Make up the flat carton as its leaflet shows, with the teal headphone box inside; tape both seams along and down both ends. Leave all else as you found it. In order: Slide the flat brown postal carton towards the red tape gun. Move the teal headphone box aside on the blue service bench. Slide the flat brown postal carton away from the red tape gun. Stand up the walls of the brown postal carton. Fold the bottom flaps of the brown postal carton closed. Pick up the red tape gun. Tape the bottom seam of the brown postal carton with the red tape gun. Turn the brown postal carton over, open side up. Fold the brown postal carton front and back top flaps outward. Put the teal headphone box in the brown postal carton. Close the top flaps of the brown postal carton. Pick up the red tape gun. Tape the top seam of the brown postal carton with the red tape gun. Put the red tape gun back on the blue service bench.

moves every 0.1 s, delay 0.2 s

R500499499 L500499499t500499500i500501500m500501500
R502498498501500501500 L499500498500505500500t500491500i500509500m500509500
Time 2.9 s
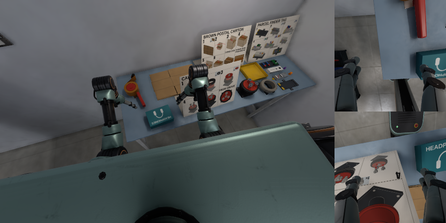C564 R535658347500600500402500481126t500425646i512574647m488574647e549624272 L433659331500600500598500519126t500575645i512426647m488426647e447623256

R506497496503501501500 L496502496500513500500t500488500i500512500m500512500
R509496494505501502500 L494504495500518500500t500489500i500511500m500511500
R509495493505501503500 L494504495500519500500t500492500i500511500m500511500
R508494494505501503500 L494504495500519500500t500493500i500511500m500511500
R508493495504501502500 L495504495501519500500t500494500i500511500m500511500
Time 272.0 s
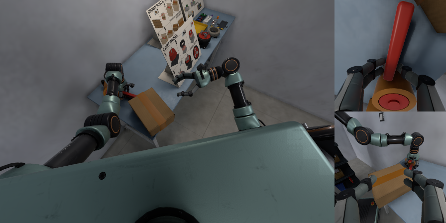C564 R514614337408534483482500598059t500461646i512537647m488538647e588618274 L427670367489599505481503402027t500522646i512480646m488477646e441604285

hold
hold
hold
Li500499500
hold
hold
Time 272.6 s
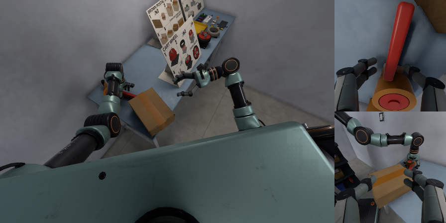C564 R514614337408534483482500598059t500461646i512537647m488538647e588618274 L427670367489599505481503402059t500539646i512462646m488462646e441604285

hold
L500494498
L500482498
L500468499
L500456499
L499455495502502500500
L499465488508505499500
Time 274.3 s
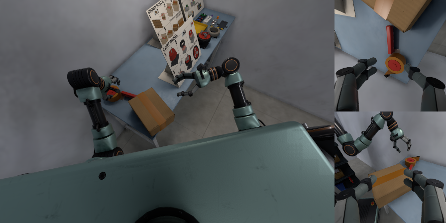C564 R514614337408534483481500598059t500461646i512537647m488538647e587618274 L427630347497588548460543419060t500539646i512462646m488462646e443623255

hold
hold
hold
hold
hold
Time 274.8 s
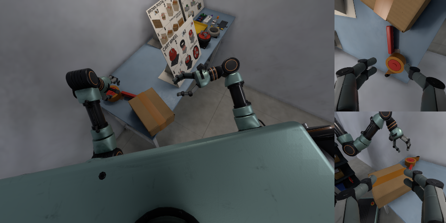C564 R514614337408534483482500598059t500461646i512537647m488538647e587618274 L427630346498588548460543419060t500539646i512462646m488462646e443623254

hold
hold
hold
hold
hold
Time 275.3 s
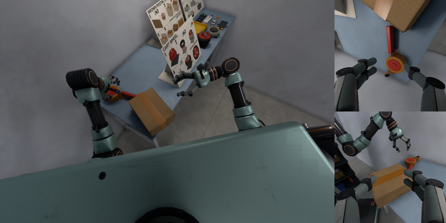C564 R514614337408534483482500598059t500461646i512537647m488538647e587618274 L427630346498588547460543419060t500539646i512462646m488462646e443623254

hold
hold
hold
hold
hold
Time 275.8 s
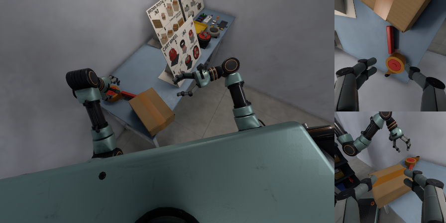C564 R514614337408534483482500598059t500461646i512537647m488538647e587618274 L427630346498588548460543419060t500539646i512462646m488462646e443623254

done
